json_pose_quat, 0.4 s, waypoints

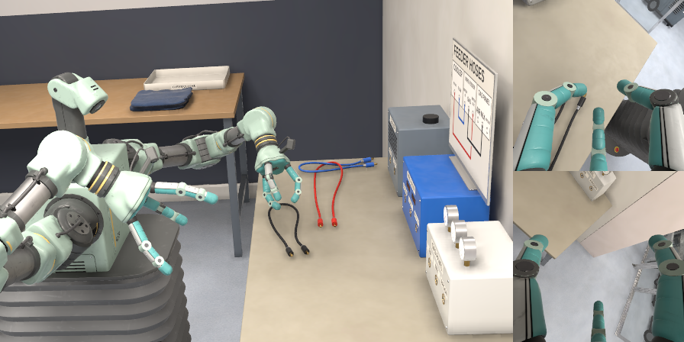R 325 -351 350, 78 7 -62, 27 -93 23, 142, tips 0 -82 147, 71 41 147, -71 41 147. L 473 203 156, 26 -69 -68, -33 -72 61, 46, tips 0 38 147, 23 -14 147, -24 -14 147. Base. Camera 551 -1446 880, -8 93 -36, 100 6 -6
{"right": {"position": [0.325, -0.351, 0.350], "rotation": [0.044, 0.884, 0.175, 0.431], "gripper": 0.142, "thumb": [0.000, -0.082, 0.147], "index": [0.071, 0.041, 0.147], "middle": [-0.071, 0.041, 0.147]}, "left": {"position": [0.473, 0.203, 0.156], "rotation": [0.357, 0.909, -0.108, 0.183], "gripper": 0.046, "thumb": [0.000, 0.038, 0.147], "index": [0.023, -0.014, 0.147], "middle": [-0.024, -0.014, 0.147]}, "base": [0.000, 0.000, 0.000]}

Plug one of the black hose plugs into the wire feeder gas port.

{"left": {"position": [0.496, 0.242, 0.104], "rotation": [0.377, 0.919, 0.056, 0.100], "gripper": 0.020, "thumb": [0.000, 0.023, 0.144], "index": [0.009, -0.005, 0.142], "middle": [-0.009, -0.005, 0.142]}}
